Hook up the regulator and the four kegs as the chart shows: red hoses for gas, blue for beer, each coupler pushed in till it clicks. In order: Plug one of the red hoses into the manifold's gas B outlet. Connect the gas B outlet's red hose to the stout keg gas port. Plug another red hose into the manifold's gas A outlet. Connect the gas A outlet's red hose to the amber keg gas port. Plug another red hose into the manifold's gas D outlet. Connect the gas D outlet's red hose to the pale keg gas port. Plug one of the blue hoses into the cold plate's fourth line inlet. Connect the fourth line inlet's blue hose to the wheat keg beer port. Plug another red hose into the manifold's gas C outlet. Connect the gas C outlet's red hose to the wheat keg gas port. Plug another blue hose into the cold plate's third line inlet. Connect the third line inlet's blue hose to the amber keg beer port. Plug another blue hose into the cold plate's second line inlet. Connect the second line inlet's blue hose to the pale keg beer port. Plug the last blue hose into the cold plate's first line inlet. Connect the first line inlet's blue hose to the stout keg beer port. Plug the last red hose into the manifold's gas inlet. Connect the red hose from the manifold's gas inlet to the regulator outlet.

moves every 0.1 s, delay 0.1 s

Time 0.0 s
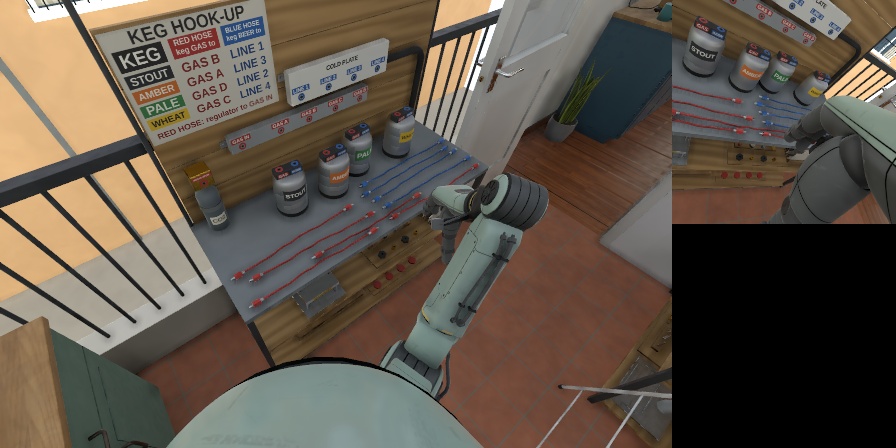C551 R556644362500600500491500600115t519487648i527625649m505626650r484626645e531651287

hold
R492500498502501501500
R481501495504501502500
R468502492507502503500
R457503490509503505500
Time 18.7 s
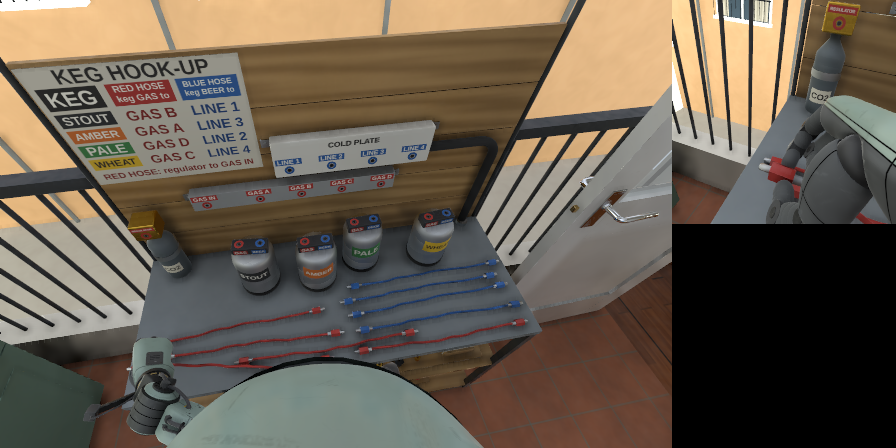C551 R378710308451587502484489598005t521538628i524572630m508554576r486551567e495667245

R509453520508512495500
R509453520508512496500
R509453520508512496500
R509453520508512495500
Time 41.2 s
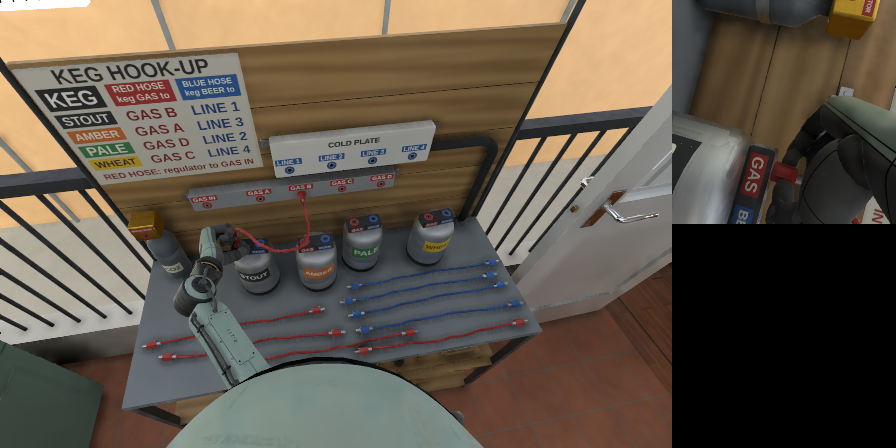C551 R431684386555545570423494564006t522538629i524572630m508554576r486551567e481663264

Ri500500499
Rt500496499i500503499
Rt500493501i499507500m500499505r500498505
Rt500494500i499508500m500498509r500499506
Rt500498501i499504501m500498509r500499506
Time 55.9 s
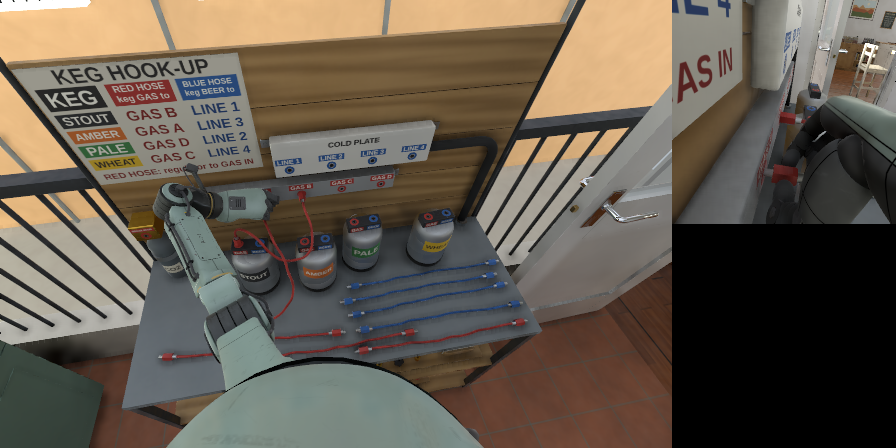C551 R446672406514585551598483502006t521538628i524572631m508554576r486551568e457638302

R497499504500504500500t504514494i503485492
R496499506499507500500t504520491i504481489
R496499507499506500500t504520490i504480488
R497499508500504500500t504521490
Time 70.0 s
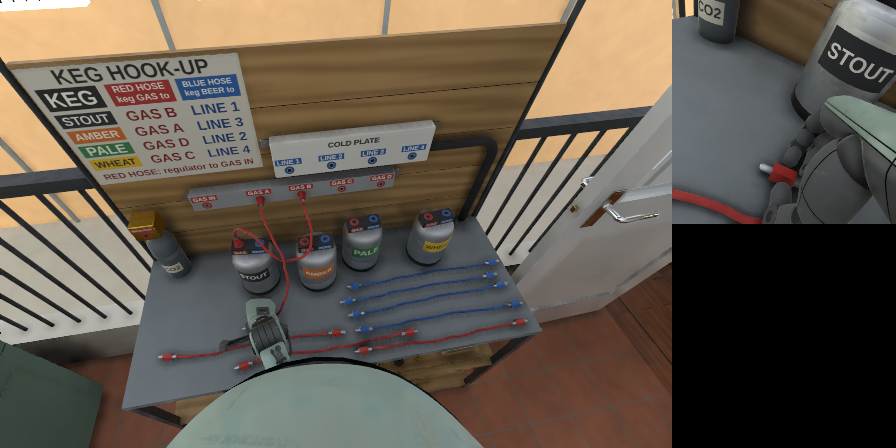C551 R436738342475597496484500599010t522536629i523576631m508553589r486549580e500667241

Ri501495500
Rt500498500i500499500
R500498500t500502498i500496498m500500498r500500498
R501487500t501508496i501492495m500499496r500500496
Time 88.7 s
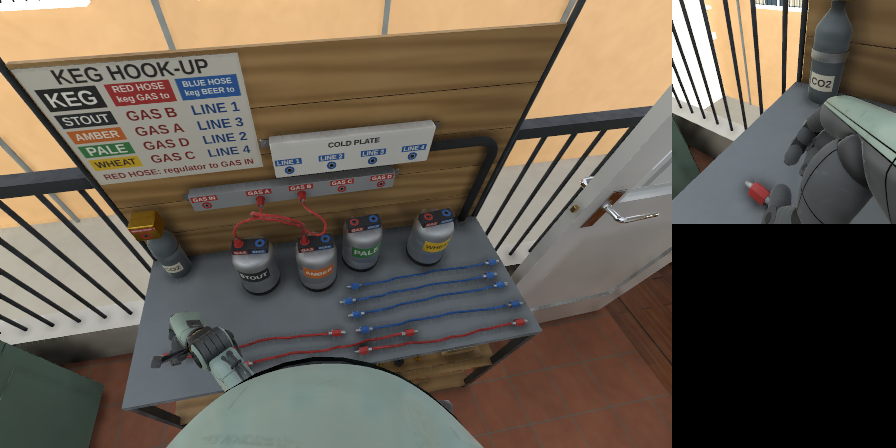C551 R388723322448583480464500593014t522533628i523580630m508553590r487548580e494666248

R500509501
hold
hold
R494506498500503500500
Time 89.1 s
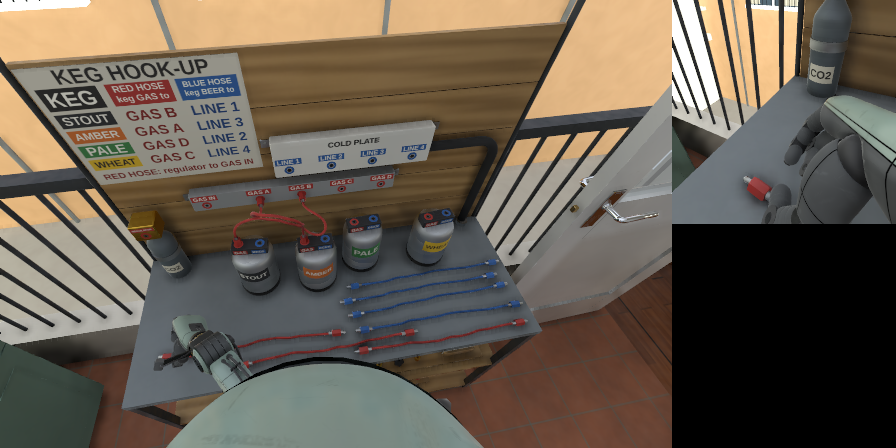C551 R388726323448583481466500594014t522533628i523580630m508553590r487548580e493666249

R487512496500507500500
R485515495501509500500
R486516495501508500500
R490516496500506500500
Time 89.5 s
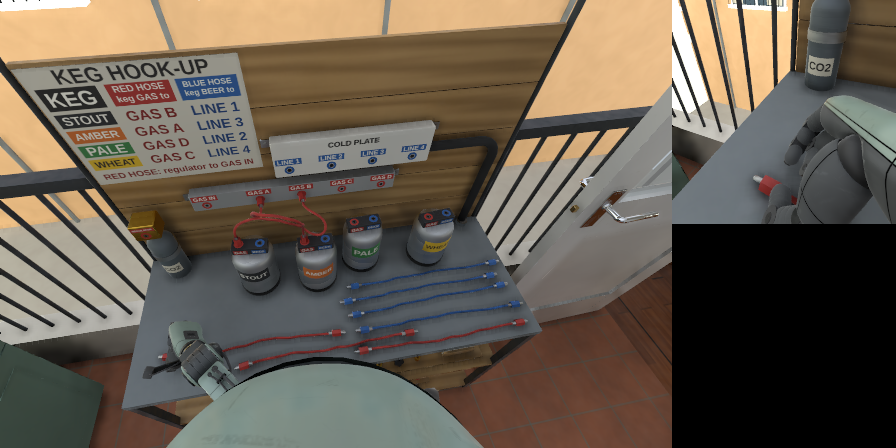C551 R382732321446583486476500597014t522533628i523580630m508553590r487548580e491666249

R495514498
R498512500500501500500
R500510500
R500506500
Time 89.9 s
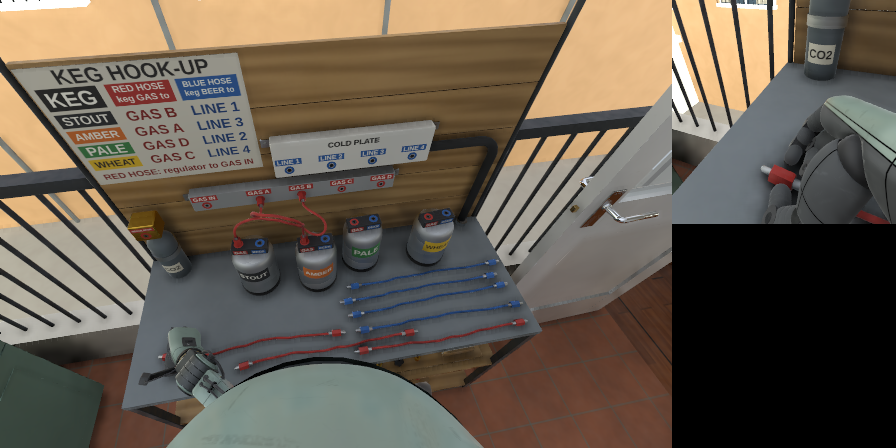C551 R380738321445583489480500598014t522533628i523580630m508553590r487548580e488666251

hold
hold
hold
Rt500503500i500497500
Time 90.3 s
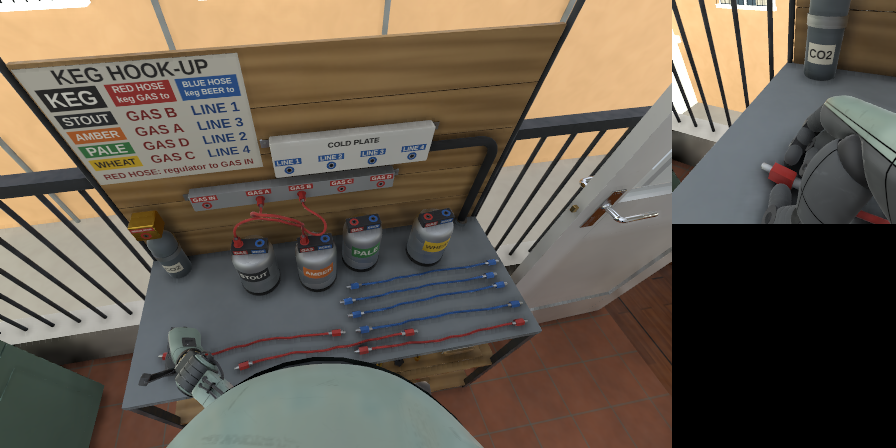C551 R380738321446583489480499598014t522533628i523580630m508553590r487548579e487666251

R501504499t500505500i501495500
hold
Ri501495500
Rt500499499i500499499
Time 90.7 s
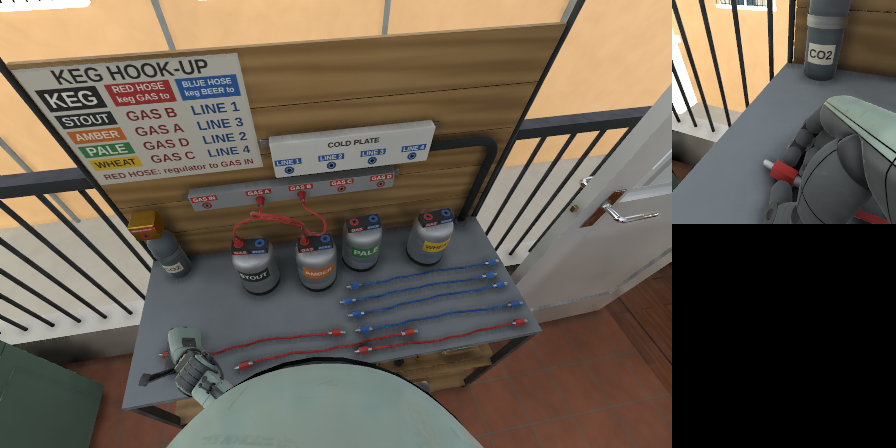C551 R380738321446583490480499598008t523537629i524576631m508553590r487548579e487666251

Rt500504498i500494497m500500497r500501498
Rt501509496i502489495m500500496r500500496
Rt501512495i502488495
Rm500500496r500500496
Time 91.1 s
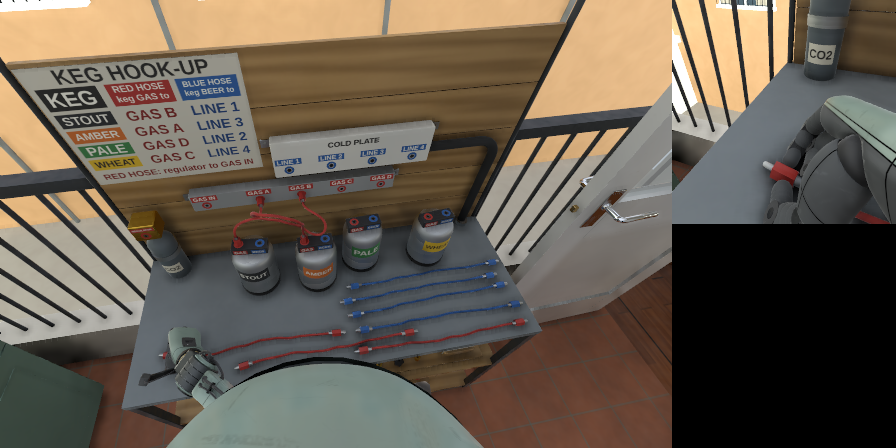C551 R380738321446583490480499598006t522537628i524573629m508553586r486549577e487666251

R501505498t501512496i501490496m501500496r500500497
Rr500500497
R501505498i502489496m500500496r500501497
Rt501512495i502489495m500500496r500501497
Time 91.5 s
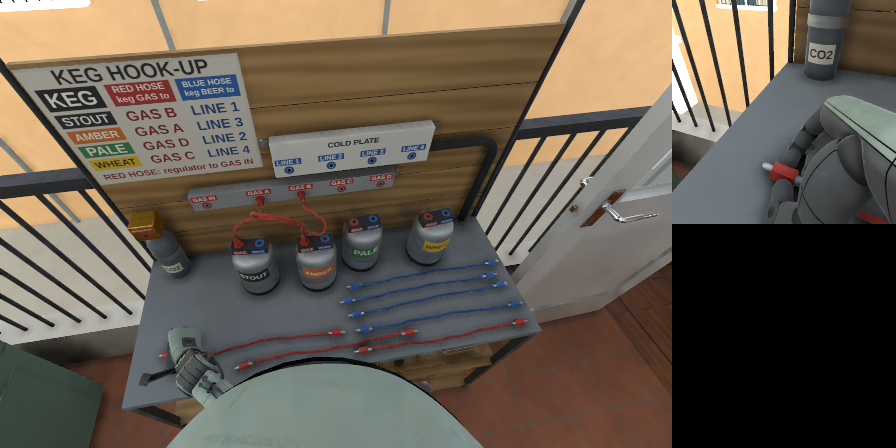C551 R380738321446583489480499598005t522538628i524573630m508553582r486549574e487666252

hold
Ri502488495m500500497r500501497
hold
R502498499m500501498r500501497
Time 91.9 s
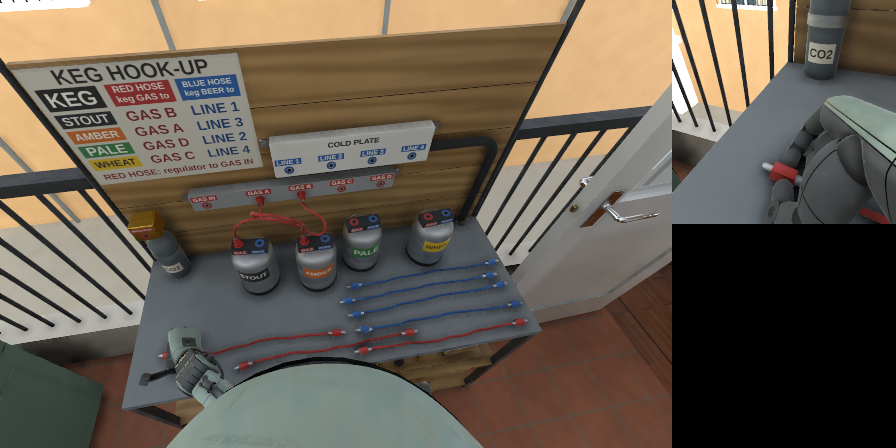C551 R380738321445583489480500598005t522538628i524572630m508553578r486550570e487666252

R503485499
R507471500500502500500t502510496i502490496m500501499r500501498
R518464501499505499500t503509496i502491496
R528462502498508497500t503510496
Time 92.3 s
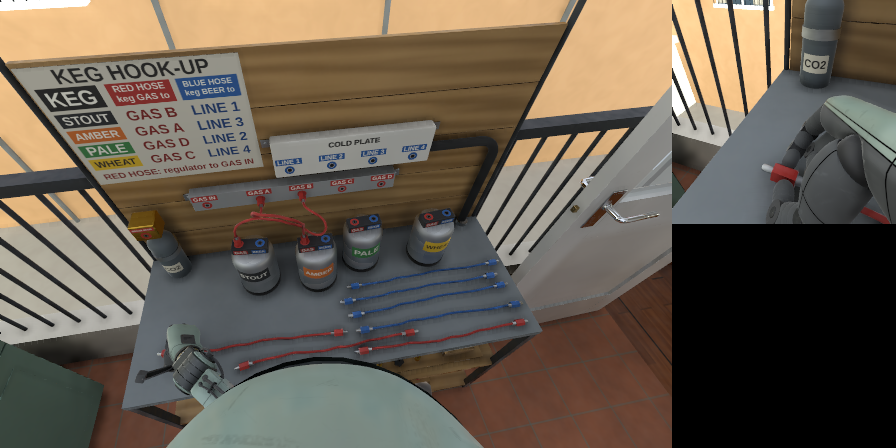C551 R383730321446583490482500598005t521538628i524572630m508554576r486551568e491666249

R534463503498510496500t503511495i502489494
R537464504497510496500t502512495
R538465504497510496500t502513495i502488494
R538465503497511495500
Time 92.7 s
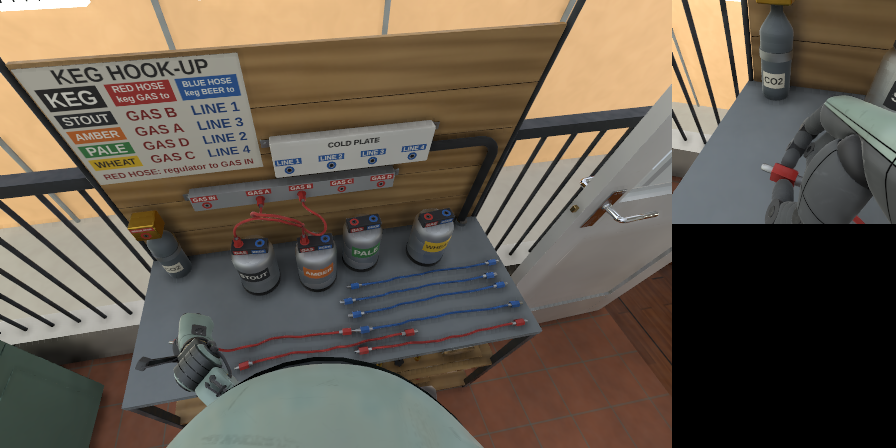C551 R398713322449586495497504600005t522539628i525572630m508554576r486552567e499667243

R537465502497510495500
R538464503498510496500
R538464504498511495500
R537464505498511495500
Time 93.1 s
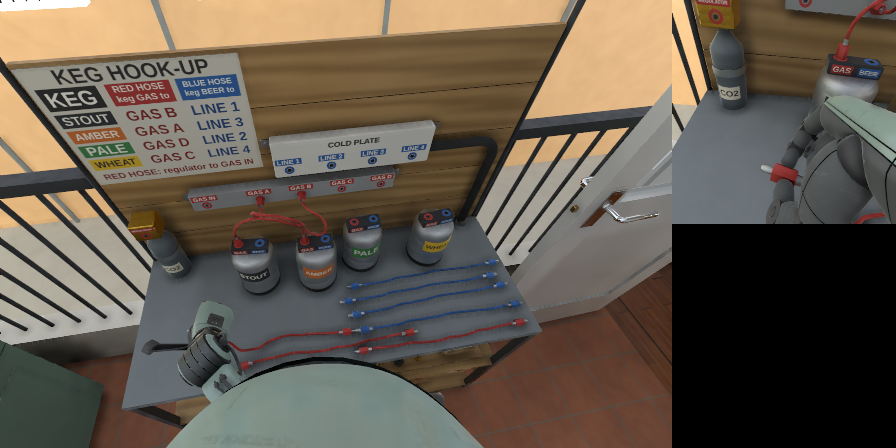C551 R415698324453589500514507599005t521539628i525572630m508554576r486552567e504666238

R537464507499511494500
R537465509501512494500
R536465511502512494500
R535464512503512493500
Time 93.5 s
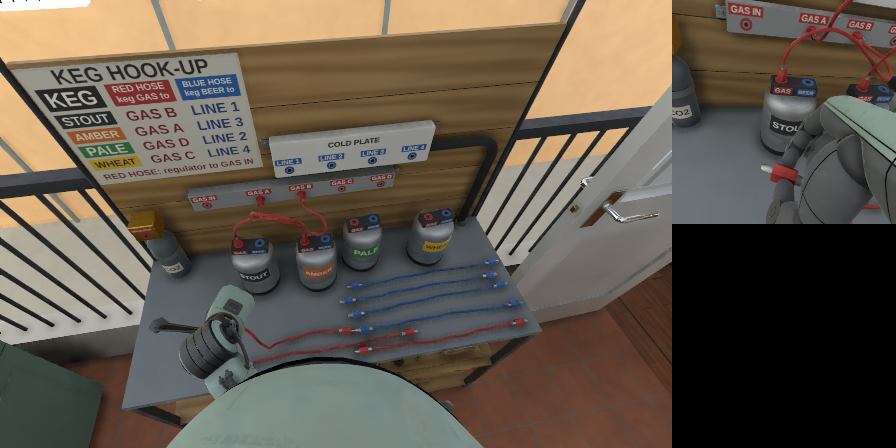C551 R432682328461592508532506595005t521539628i525572630m508554576r486552567e504666238

R534464514504513493500
R533466516505513492500
R533466518506513492500
R532466519507514492500
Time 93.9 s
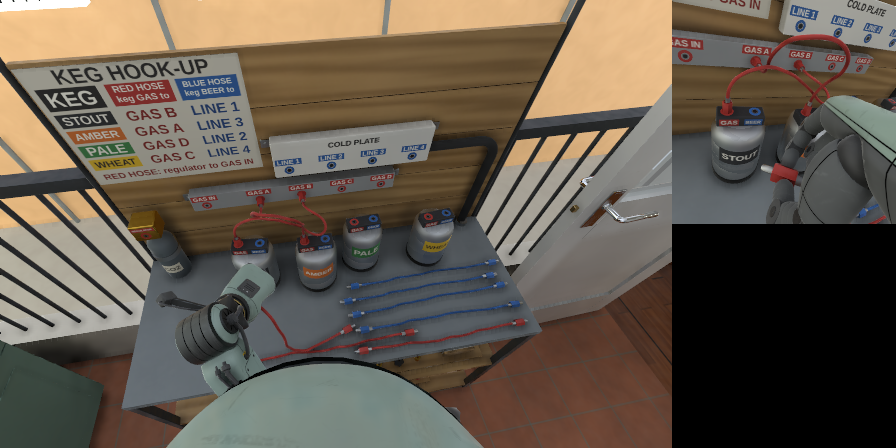C551 R448666335473594521550495587005t521539628i525572630m508554576r486552567e499667242

R531466520507514491500
R531466522508515491500t504513494
R531466522509515491500
R531466522509514491500
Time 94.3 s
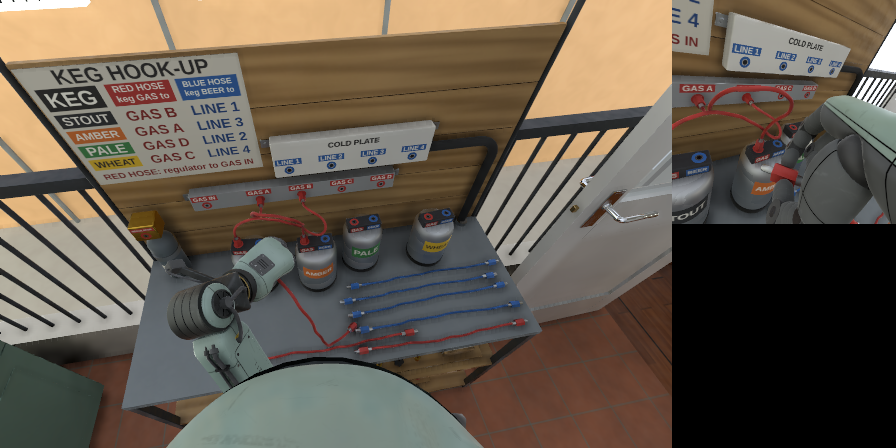C551 R462651345489593536566479573005t521539628i525572630m508554576r486552567e492666251

R531467522509514491500
R531467522509514491500
R530467523509514491500
R532471523508514492500
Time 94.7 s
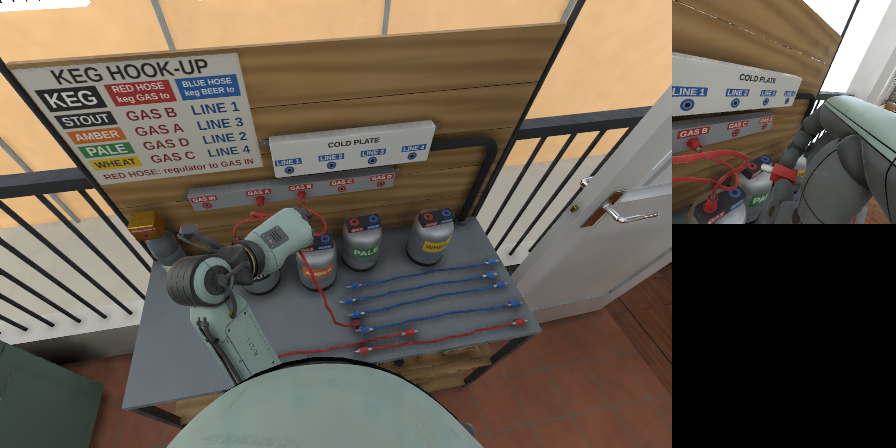C551 R477636355509587548575462554005t522539628i525572630m508554576r486552567e485664261

R536480524506512495500
R539494524503509500500
R541513521498505507500
R542523521496503510500
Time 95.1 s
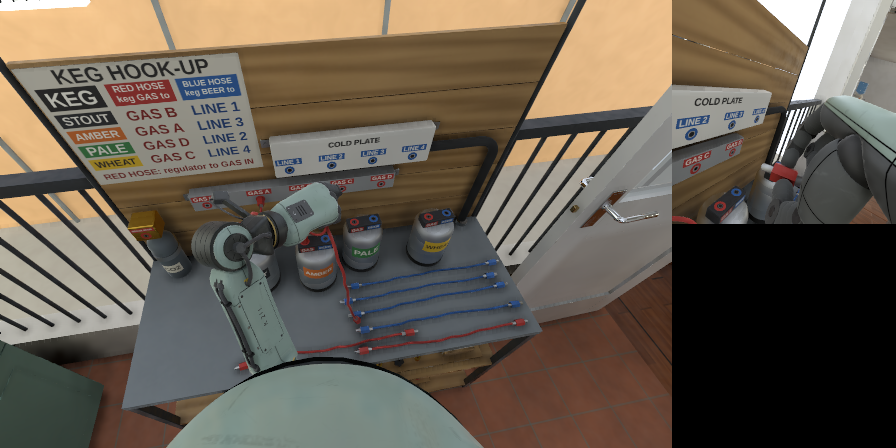C551 R493631365519584551582458539005t522539628i525572630m508554576r486552567e484662270

R543522524496504511500
R542516528497507511500
R541510532497509510500
R541505534497510509500
